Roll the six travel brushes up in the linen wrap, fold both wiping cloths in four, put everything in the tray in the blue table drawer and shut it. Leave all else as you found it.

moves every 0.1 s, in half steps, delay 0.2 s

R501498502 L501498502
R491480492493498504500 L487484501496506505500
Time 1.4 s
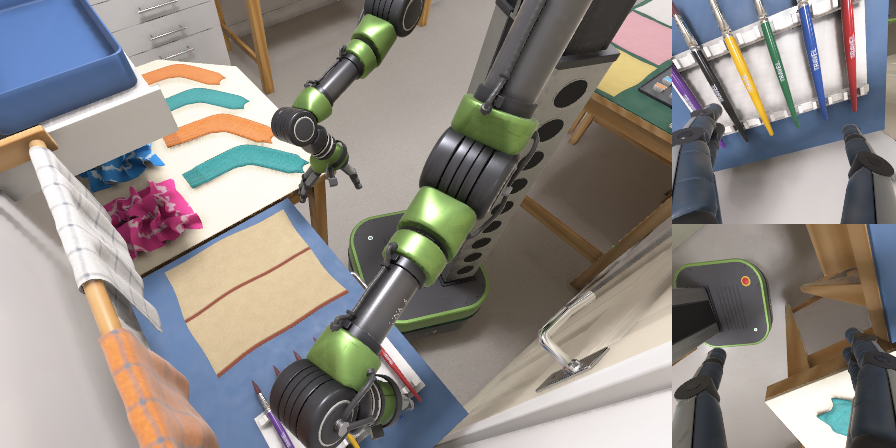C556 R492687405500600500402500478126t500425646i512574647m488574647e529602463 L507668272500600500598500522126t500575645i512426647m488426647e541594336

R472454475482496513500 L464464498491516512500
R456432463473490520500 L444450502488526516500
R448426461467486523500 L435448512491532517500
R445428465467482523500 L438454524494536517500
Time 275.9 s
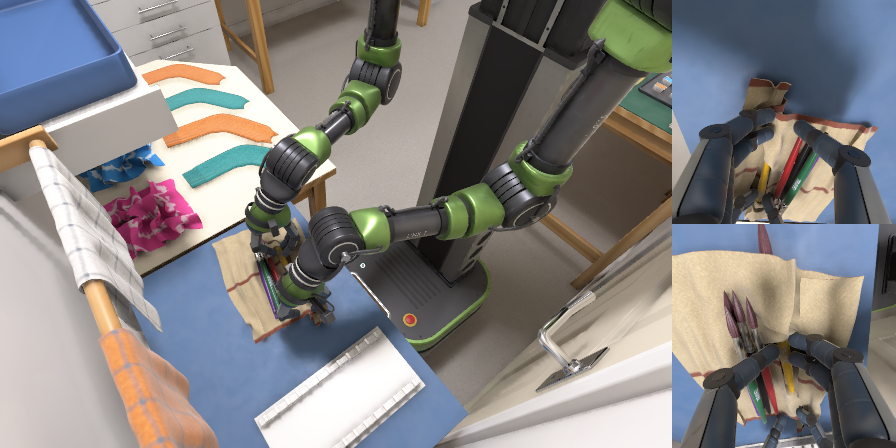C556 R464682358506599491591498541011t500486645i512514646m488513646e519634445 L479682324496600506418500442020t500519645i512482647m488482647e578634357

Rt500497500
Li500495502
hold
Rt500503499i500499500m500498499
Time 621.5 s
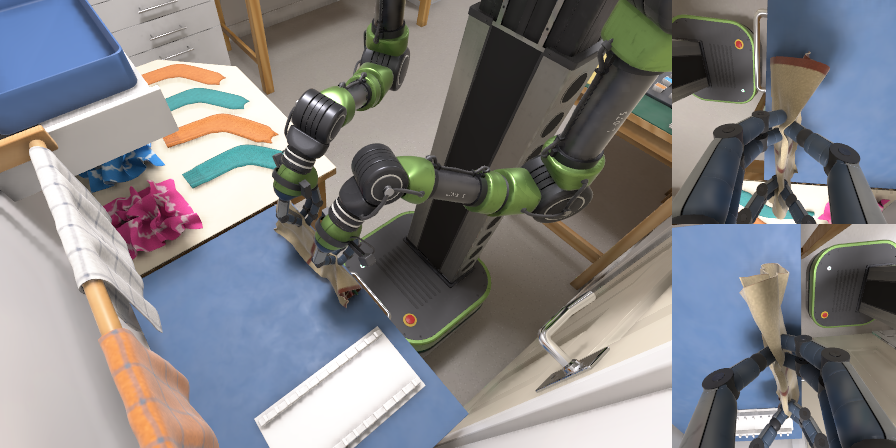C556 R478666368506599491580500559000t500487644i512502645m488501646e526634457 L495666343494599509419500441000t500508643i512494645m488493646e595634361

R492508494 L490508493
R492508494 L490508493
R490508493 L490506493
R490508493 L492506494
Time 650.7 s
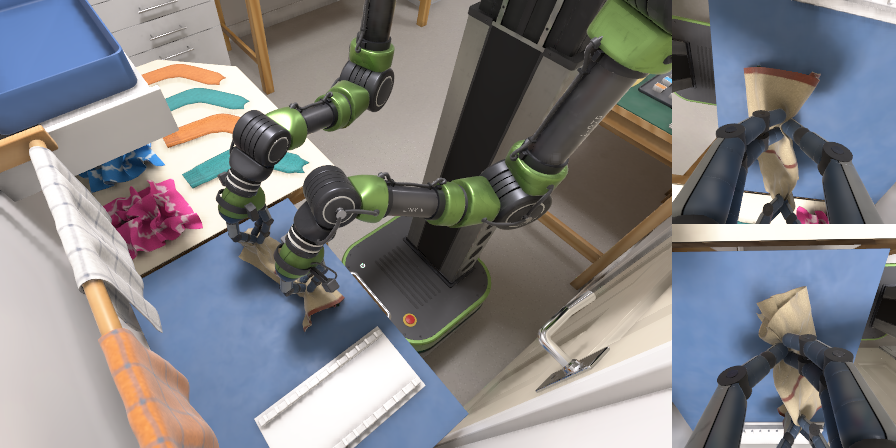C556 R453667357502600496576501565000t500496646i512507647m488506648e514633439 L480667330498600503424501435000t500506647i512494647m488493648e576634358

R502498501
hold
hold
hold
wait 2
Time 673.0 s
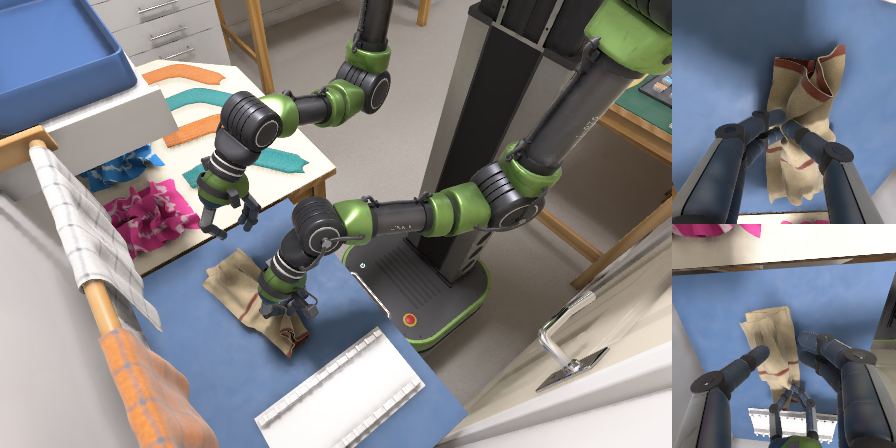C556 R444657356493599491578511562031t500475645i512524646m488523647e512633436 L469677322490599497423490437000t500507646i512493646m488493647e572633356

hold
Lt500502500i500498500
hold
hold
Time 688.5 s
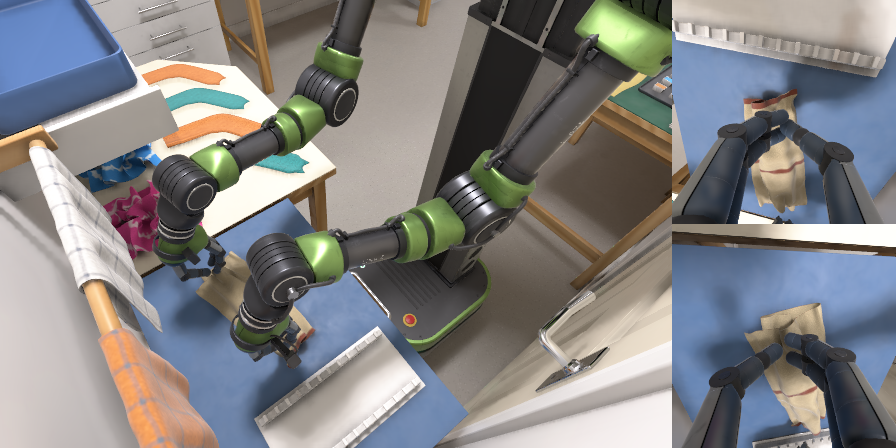C556 R431671342512599508574486566000t500491646i512508647m488508647e493622415 L470670304510599507425512435000t500504645i512496646m488496647e555628346

R531494522494500508500t500509496i500492497m500493497 L520502544495496507500
R531504522494500508500t500508497 L520510541495496507500
R531514522494500508500t500502500i500498500m500498500 L519518538495496507500
R529522521494500508500t500501500 L516524536495496507500
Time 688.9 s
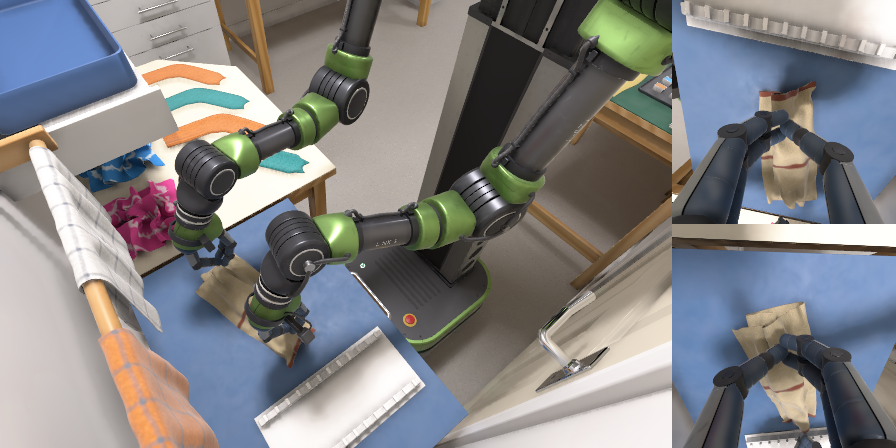C556 R436669346507600504574492566000t500496644i512504646m488504646e499627421 L473669311506600504426507433000t500504645i512496646m488496647e562630351

R528528520494500508500t500501500m500499500 L514528532495498507500
R521534515i500499499 L513532526497498505500
R515538510498500503500 L509536519498498503500
R508540506 L505540511
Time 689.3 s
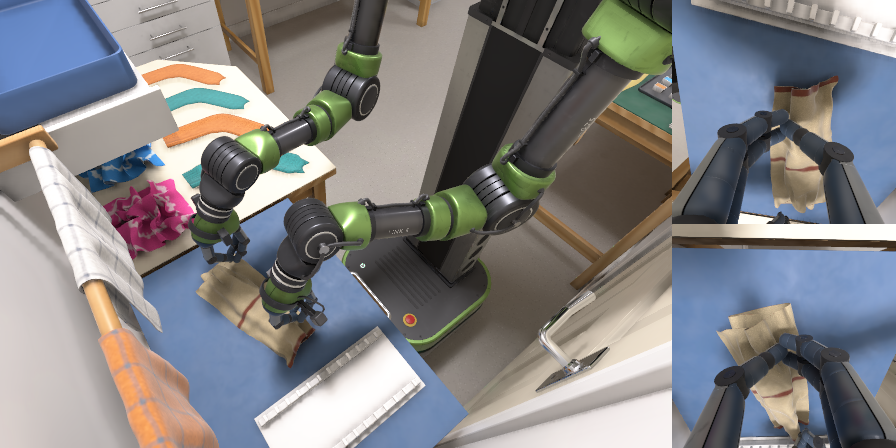C556 R441673349502600501575498566000t500495645i512504647m488504647e506630428 L476673318502600501427502431000t500504645i512496646m488496647e569632355

R505538503 L502540504
R502530501 L502532501
R502522501t500503499i500497499m500497499 L502522501t500493498i500507498m500508498
Rt500507497i500494498m500494498 Lt500490495i500510496m500511496
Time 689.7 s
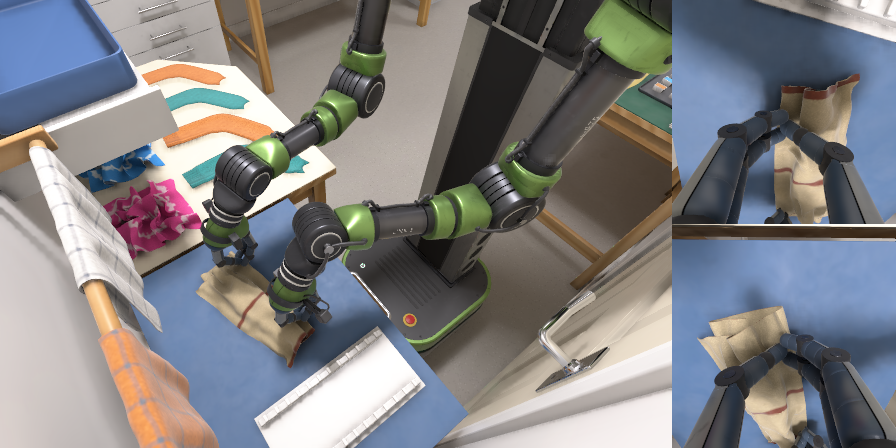C556 R443680351500600500575500566000t500495645i512504647m488504647e508631431 L477680320501600501428501431000t500504645i512496646m488496647e572633356

Rt500510495i500491496m500491496 Lt500490495i500510496
R502500501t500510495
hold
hold
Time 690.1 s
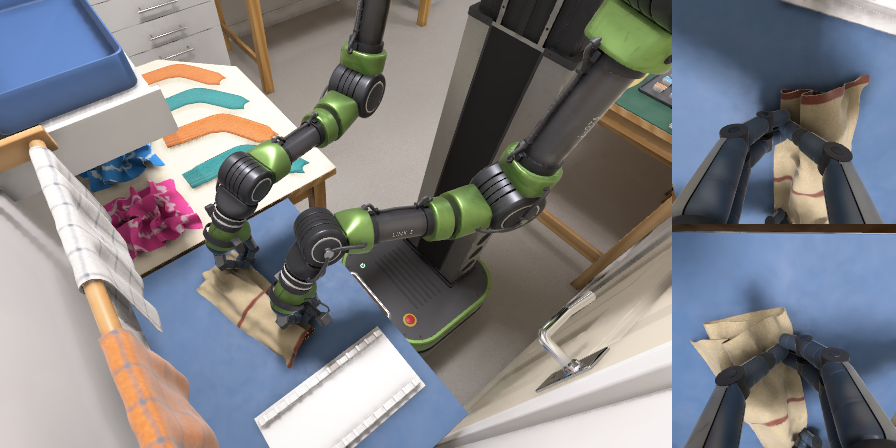C556 R443683351500600500575500566000t500496645i512503646m488503647e508631431 L477683320500600500428501431000t500503645i512498646m488498647e572633356

R508500506 L507502505
R514500512499502502500 L511502508500502500500
R519498518 L515502510500504500500
R519498518500504500500 L515502513
R522500518 L514502512500504500500
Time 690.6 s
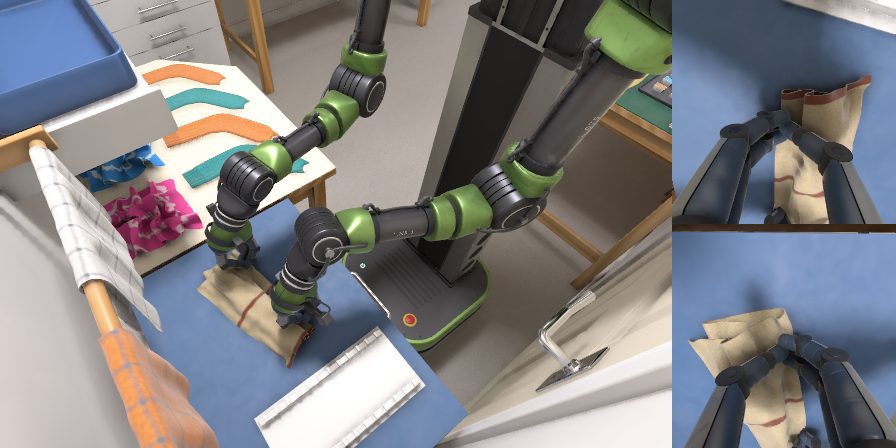C556 R444683351500600500575500566000t500497645i512502646m488503646e509632432 L477683320500600500428500431000t500504645i512498646m488499646e573633356

R520498517500504500500 L514502512
R520500517 L515502510500504500500
R520500517500504500500 L516502512
R520498517 L515502513
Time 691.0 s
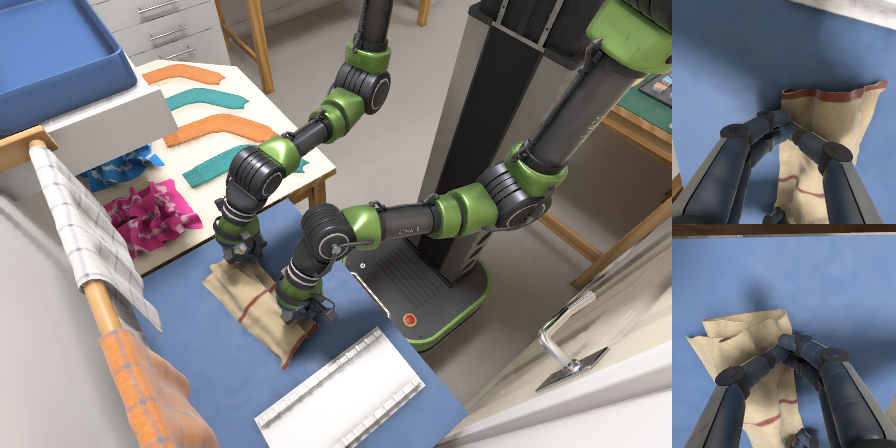C556 R447683355500600499576500565000t500497645i512502646m488503646e512633436 L479683322500600500426500433000t500504645i512498646m488499646e576633357

R519498518 L514502512500502500500
R514498512500502500500
L507502505
hold
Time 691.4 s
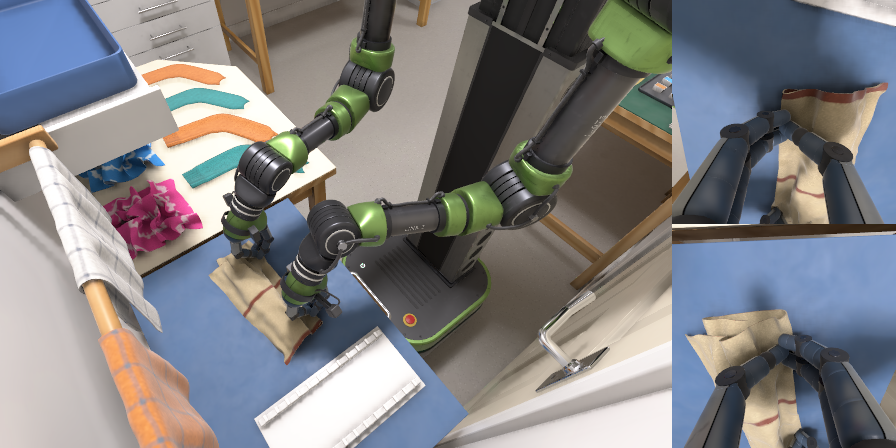C556 R451683358500600499577500563000t500497645i512502646m488503646e515633439 L482683324500600500425500434000t500504645i512498646m488499646e578634358

hold
R507500507 L507502505501502498500
R515500513500502500500 L511502508
R520500519500504500500 L514502512500504500500
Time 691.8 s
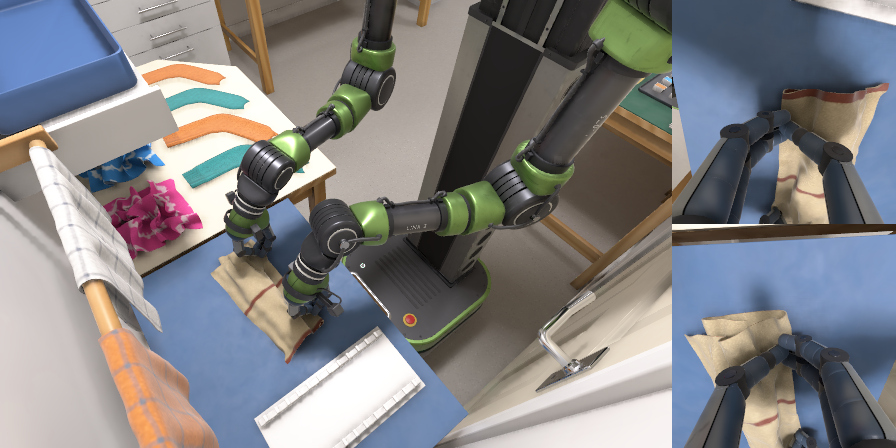C556 R452683358500600499578500563000t500497645i512502646m488503646e515633440 L482683324500600500425500434000t500504645i512498646m488499646e579634358

R522498518 L515502513500504500500
R522500518500504500500 L515502513
R520500517 L515502513501504498500
R520500517 L515502513
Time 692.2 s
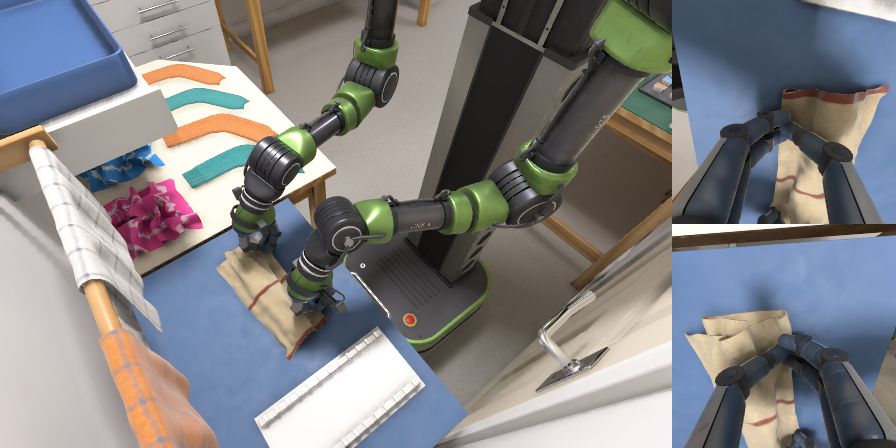C556 R455683362500600499579500561000t500497645i512502646m488502646e518634444 L484683326500600500423500436000t500504645i512498646m488499646e582634359

R519500518500502500500 L515502513500504500500
R520500519500504500500 L515502513
R522498518 L515502513500504500500
R522500518500504500500 L514502512
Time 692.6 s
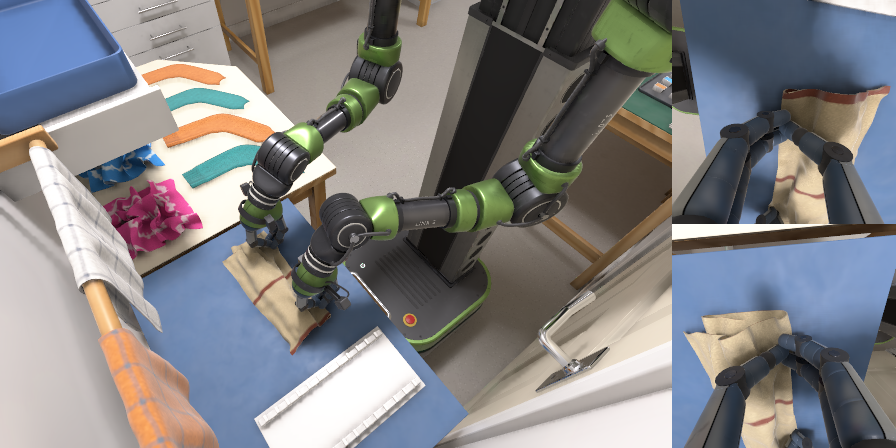C556 R458683364500600499580500560000t500497645i512502646m488502646e520634446 L486683328500600500422500437000t500504645i512498646m488499646e583634359

R520500517 L514502512501504498500
R520500517500504500500 L514502512
R522500518 L515502513500504500500
R522500518500504500500 L515502513
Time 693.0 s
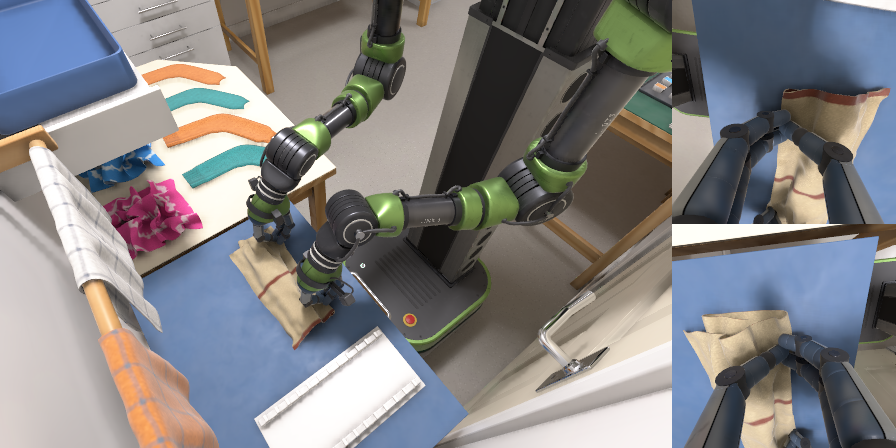C556 R462683367500600499581501558000t500497645i512502646m488502646e522634450 L488683330500600501421500439000t500504645i512498646m488499646e586634360

R522500518 L515502513500504500500
R520500517500504500500 L515502513
R518500516 L514502512500504500500
R514500512 L510502510
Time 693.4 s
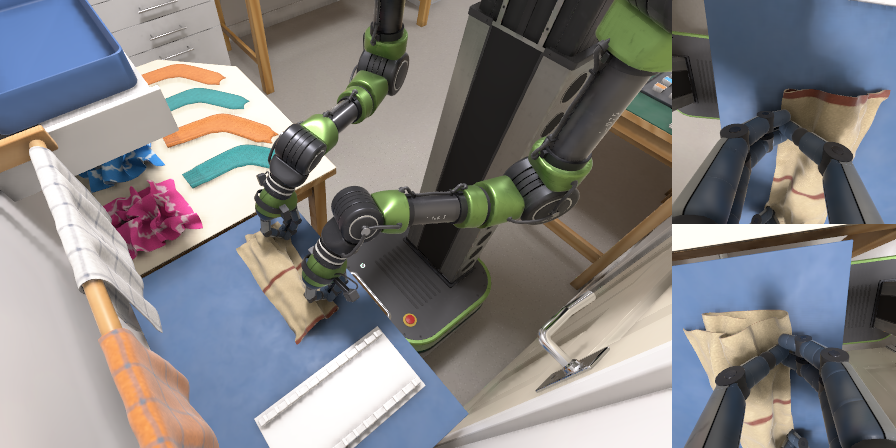C556 R465683370500600499583501556000t500497645i512502646m488502646e525634454 L491683332500600500420500441000t500504645i512498646m488499646e589634361

hold
L503502502
hold
hold
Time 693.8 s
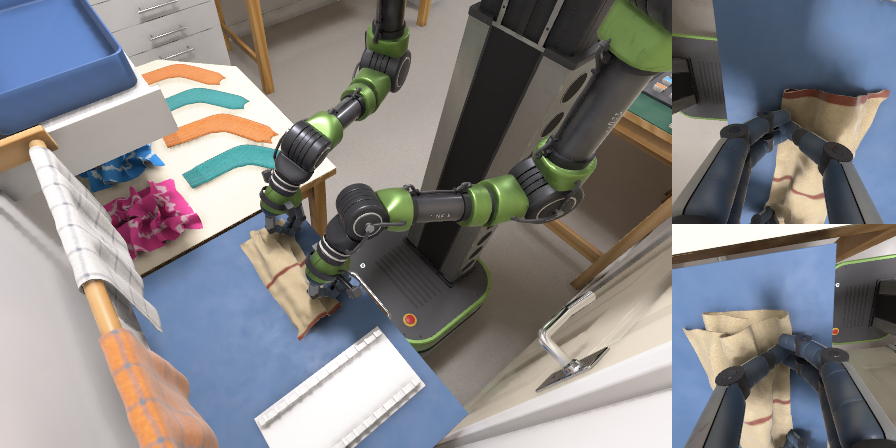C556 R467683372500600499583501556000t500497645i512502646m488502646e526634456 L492683334500600500419500442000t500504645i512498646m488499646e591634361

R500492500t500507496i500495497m500495497 L503494502t500493496i500506497m500506497
R500482500500498500500t500498499i500503499m500503499 L505484503t500502499i500497499m500497499
R497466498500496500500t500487500i500513500m500513500 L507470505500498500500t500512500i500487500m500486500
R495456497500494500500t500484502i500515501m500515501 L509456504t500515501i500486500
R489450492500494500500 L504450501i500486501m500486501
R483450486500494500500t500493501 L499450494500498500500t500507501i500492501
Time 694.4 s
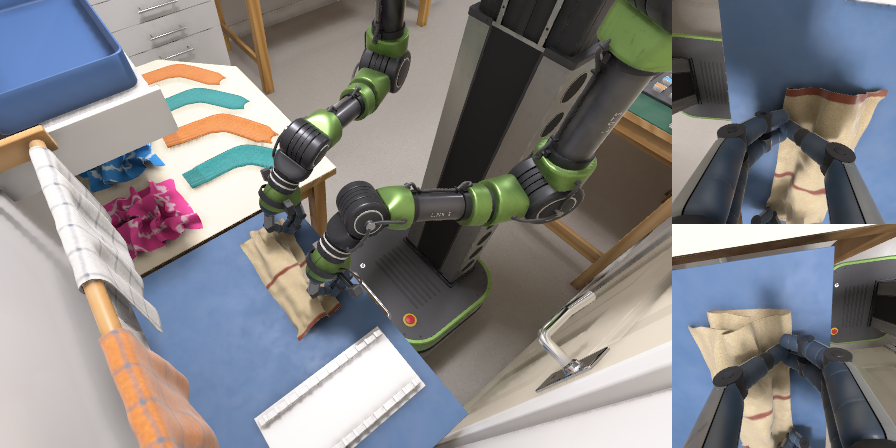C556 R467680372500600499583500556000t500494644i512506645m488506645e526634456 L492681334500600500419500441000t500506644i512495645m488495646e591634361

R472458478 L487458481
R464468472 L476468468
R459476468 L467478460
R457482467 L467482457
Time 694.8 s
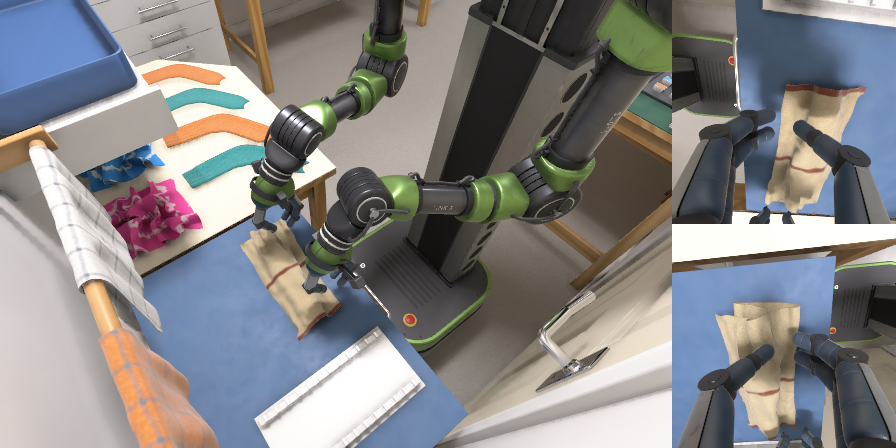C556 R463671369500600499581500559021t500480646i512518647m488518647e522634449 L491671332500600500420500440020t500519645i512482647m488482647e587634360

R459484468 L469484458
R462484471 L471484462
R470486476 L475488470498500499500
R478490482 L483490478
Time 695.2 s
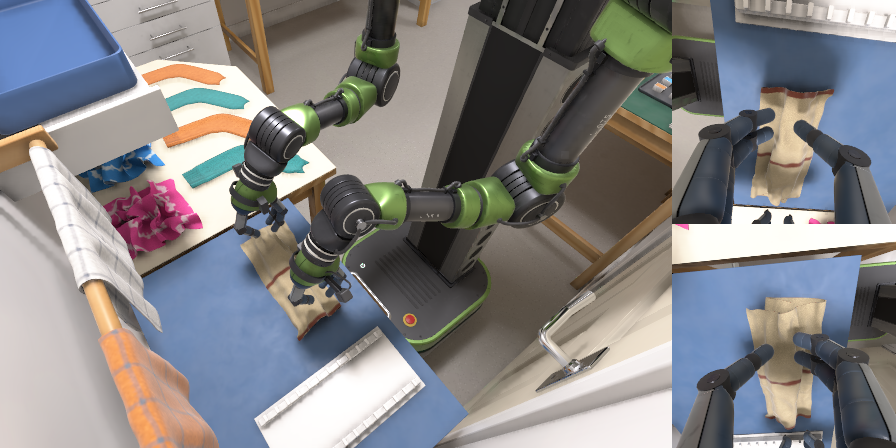C556 R455668363500600499581500559021t500480646i512518647m488518647e516634441 L485668324500600501420500440021t500519645i512482647m488482647e579634358

hold
L498496496
hold
hold
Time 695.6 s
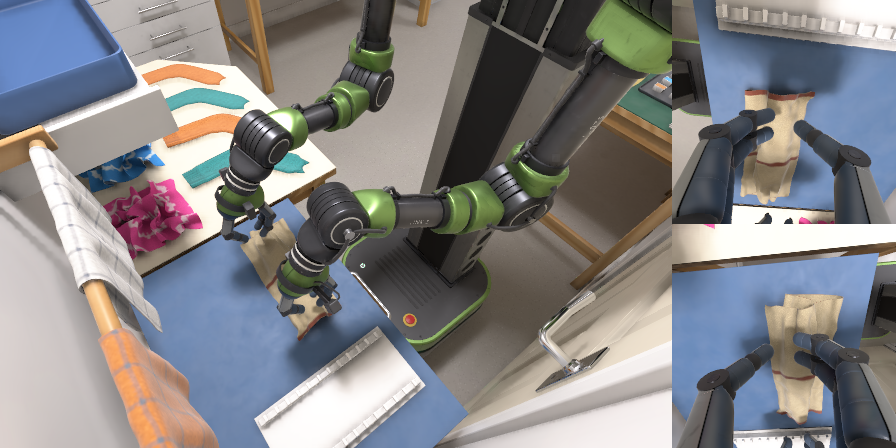C556 R451667359500600499581500559021t500480646i512518647m488518647e514633438 L482667320501600500420501440021t500519645i512482647m488482647e576633357

R498500499t500492500i500508500m500508500 L497500500t500508500i500492500m500492500
R495502497499500502500t500484500i500516500m500517500 L493502500499500502500t500517500i500483500m500483500
R490504493t500480500i500521500m500521500 L485504497t500521500i500479500m500479500
R487506491498500503500 L482506494498500503500
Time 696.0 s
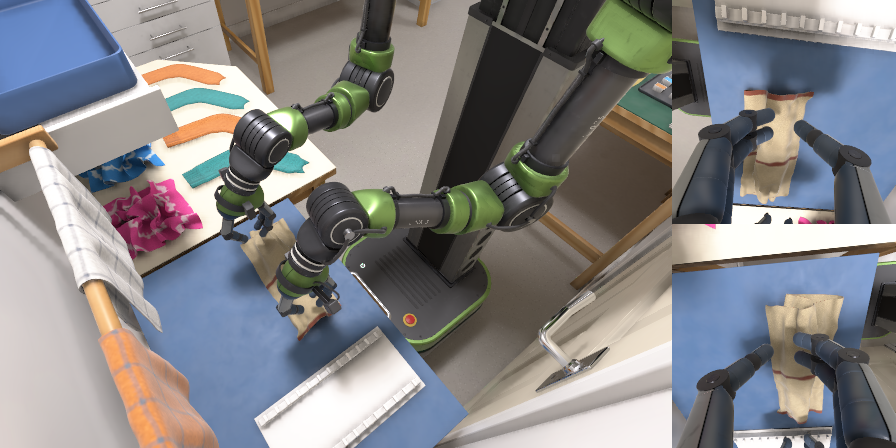C556 R451666359500600499581500559024t500479646i512520647m488519647e514633438 L482667320500600500420500440024t500521646i512481647m488480647e576633357

R484506488497500505500 L477506494498500503500
R484506488 L476506493497500505500
R485506487497500505500 L474506491497500505500
R483506486497500505500t500499500 L474508491497500505500
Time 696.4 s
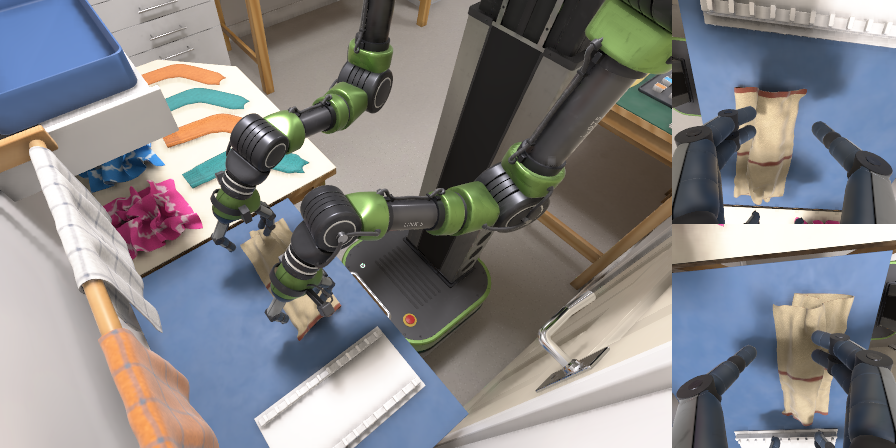C556 R449668358499600498581502559062t500460646i512539647m488539647e513633437 L479668319499600499420499440063t500541646i512461647m488461647e574633356

R483508486497500505500 L474508491497500505500
R483506486497500505500 L473508493497500505500
R485508487497500505500 L473508493498500506500
R484508488 L475508494498500506500
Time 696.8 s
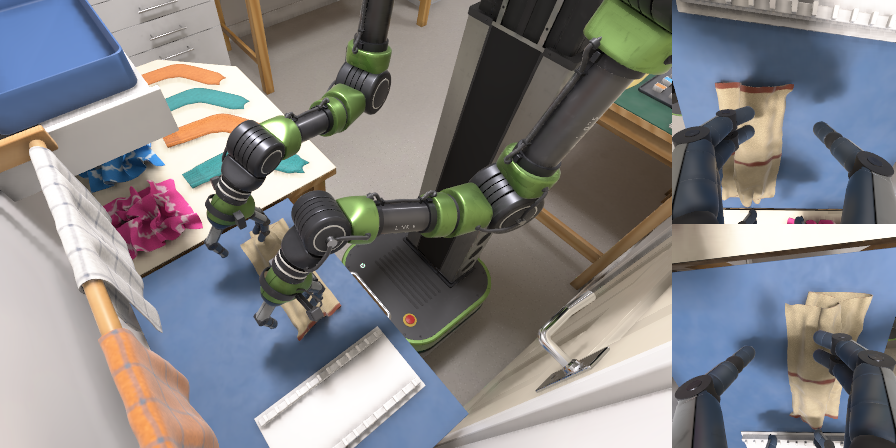C556 R445669355496600496580506559065t500459646i512540647m488540647e512632435 L473670317496600497420495441065t500542645i512460647m488460647e570632355

R484510488497500505500 L476510493497500505500
R484512488 L477512494
R488516489498500503500 L482516494498500503500
R491522491498500503500 L486520495
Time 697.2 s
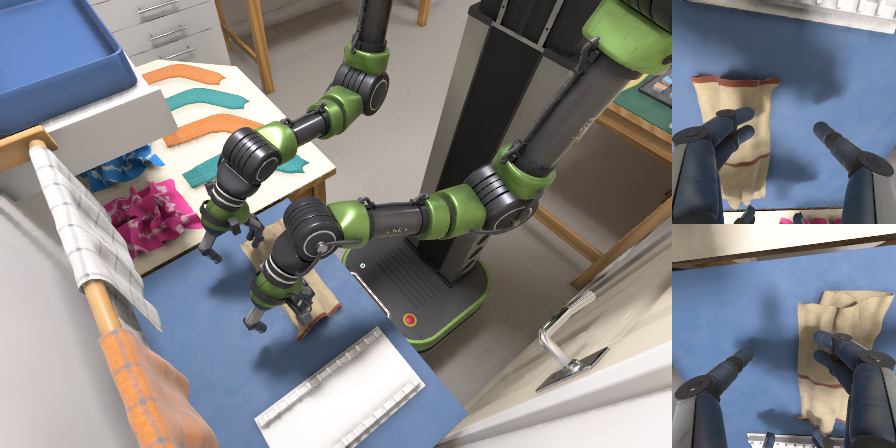C556 R442671352493600494580509559065t500458646i512540647m488540647e510632434 L468672316493600495420492441065t500542645i512460647m488460647e567632354

R495524497 L494524498
R500524500 L498524499
R502520501 L502520501
R502514501 L502516501
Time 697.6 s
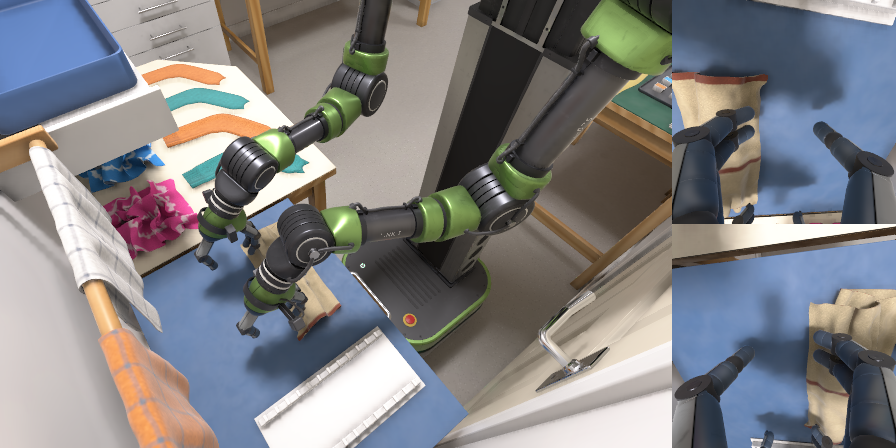C556 R440675351492599494580510559065t500458646i512540647m488540647e510632433 L465675315492600495420491441065t500542645i512460647m488460647e566632354

R502508501
hold
hold
hold
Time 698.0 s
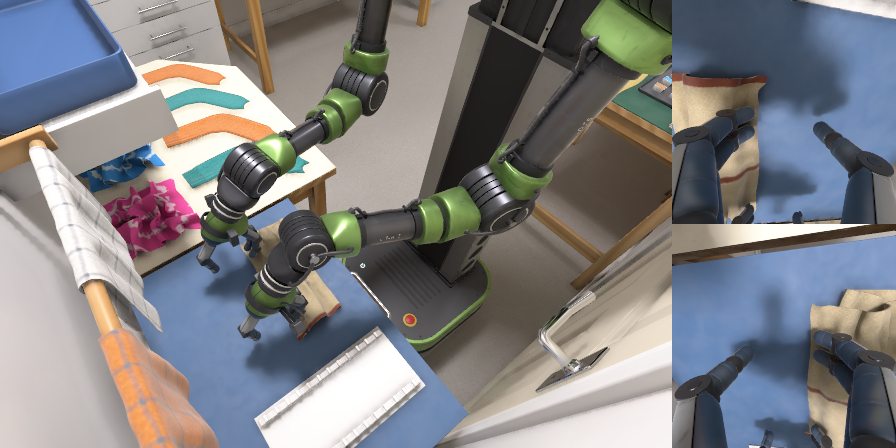C556 R440678351492599493580511559065t500458646i512540647m488540647e510632434 L465678315492600495420490441065t500542645i512460647m488460647e566632354

R502500501 L502500501
R500502500 L502504501
R500508500 L502508501
R502512501 L502512501
R502514501 L502514501
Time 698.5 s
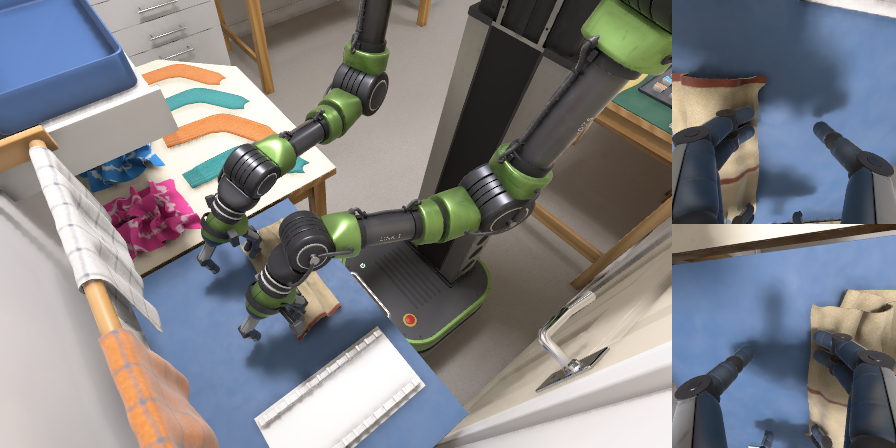C556 R440679350491599493580511559065t500458646i512540647m488540647e510632434 L465679315492600495420490441065t500542645i512460647m488460647e567632354

R502514501 L502514501
R502510501 L502512501
R502506501 L502508501
R502504501
